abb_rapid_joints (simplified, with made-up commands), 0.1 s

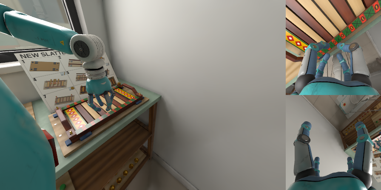R joints 93 30 -51 85 94 -113 -14, 444 -61 394, 0 0 -100, 0 100 0, 126, tips 0 -73 123, 72 0 123, 0 72 123, -72 0 123. L joints 16 84 -42 133 -113 75 56, 266 382 88, -1 0 -100, 100 3 -1, 30, tips 0 22 123, 22 0 123, 0 -22 123, -22 0 123. Torso joints 535. Base. Head 42 32. Camera 143 60 331, 63 57 -53, 67 -74 0
T_ROB_R: MoveAbsJ [92.5,29.7,-51.1,85.1,94.2,-112.8,-14.2], v10, fine, tool0;
T_ROB_R: g_MoveTo 126.1;
T_ROB_R: Set_thumb [0.0,-72.6,123.2];
T_ROB_R: Set_index [72.4,0.0,123.3];
T_ROB_R: Set_middle [0.0,72.4,123.3];
T_ROB_R: Set_ring [-72.4,0.0,123.3];
T_ROB_L: MoveAbsJ [15.6,84.0,-42.4,133.5,-113.5,74.5,55.7], v10, fine, tool0;
T_ROB_L: g_MoveTo 30.3;
T_ROB_L: Set_thumb [0.0,21.6,122.9];
T_ROB_L: Set_index [21.6,0.0,122.8];
T_ROB_L: Set_middle [0.0,-22.1,123.2];
T_ROB_L: Set_ring [-21.8,0.0,123.3];
Set_torso [535.0];
Set_base [0.0,0.0,0.0];
Set_head [41.9,31.9];

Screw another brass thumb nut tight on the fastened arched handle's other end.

T_ROB_L: MoveAbsJ [15.9,81.4,-42.5,135.9,-115.4,77.6,65.5], v150, fine, tool0;
T_ROB_L: g_MoveTo 30.9;
T_ROB_L: Set_thumb [0.0,21.4,123.0];
T_ROB_L: Set_index [21.1,0.0,122.9];
T_ROB_L: Set_middle [0.0,-22.2,123.1];
T_ROB_L: Set_ring [-22.0,0.0,123.4];
